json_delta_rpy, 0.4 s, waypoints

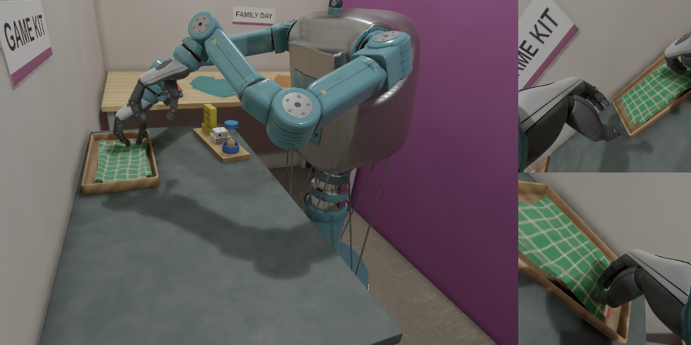R 661 -122 30, 0 -3 -100, 100 2 0, 16, tips 15 31 124, 21 62 125, 4 63 125. L 598 95 177, 9 1 -100, -100 -2 -9, 45, tips 15 -16 124, 21 -77 126, 4 -77 125. Base. Camera 637 860 425, -33 -82 -46, -94 34 7

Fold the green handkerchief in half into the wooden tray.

{"right": {"position": {"x": 0.0, "y": -0.1, "z": -2.4}, "rotation": {"roll": 0.0, "pitch": -0.1, "yaw": 0.0}, "thumb": {"thumb_x": 0.2, "thumb_y": -0.2, "thumb_z": 0.0}, "index": {"index_x": 0.0, "index_y": 0.2, "index_z": 0.1}, "middle": {"middle_x": 0.0, "middle_y": 0.5, "middle_z": 0.0}}, "left": {"position": {"x": -0.1, "y": 0.2, "z": -0.3}, "grip": 0.48, "thumb": {"thumb_x": 0.0, "thumb_y": -0.1, "thumb_z": 0.0}, "index": {"index_x": 0.0, "index_y": -0.2, "index_z": 0.0}, "middle": {"middle_x": 0.0, "middle_y": -0.1, "middle_z": -0.6}}, "base": {"forward": 0.0, "left": 0.2, "turn_left": 0.0}}
